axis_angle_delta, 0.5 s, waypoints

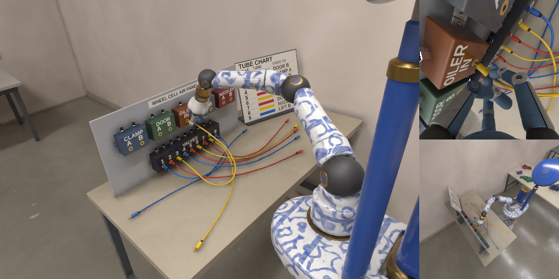R 737 -37 229, 48 1 -88, -88 -1 -48, 14, tips 0 28 100, 10 3 144, -7 2 142. Base. Camera -171 672 814, 65 -57 -51, -70 -71 -9

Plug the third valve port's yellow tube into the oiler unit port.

position: 2.7 0.1 0.4; rotation: 0.87 -0.47 0.16 0.4; gripper: 0.6; thumb: 0.0 0.0 0.0; index: -1.4 -0.3 -0.8; middle: 1.3 -0.4 -0.8
base: 0.0 0.0 0.0
